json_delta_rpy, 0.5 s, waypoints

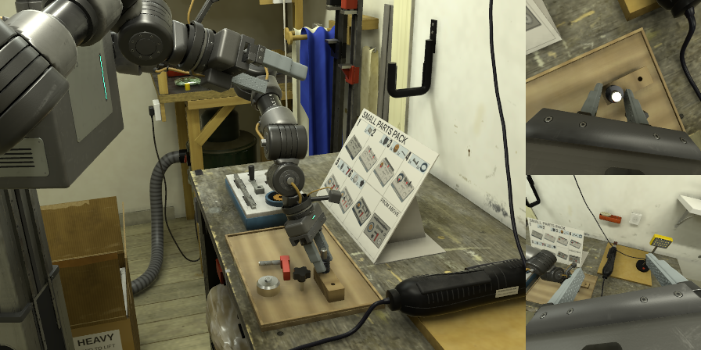R 515 -237 534, 82 37 -43, 53 -78 34, 110. L 593 15 64, 39 -14 -91, -35 -94 0, 39. Camera 549 -1079 722, -7 92 -38, 100 6 -4

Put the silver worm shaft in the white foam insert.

{"right": {"position": {"x": -0.1, "y": 0.0, "z": 0.0}}, "left": {"position": {"x": -0.2, "y": -0.1, "z": 14.4}, "grip": 0.00}}
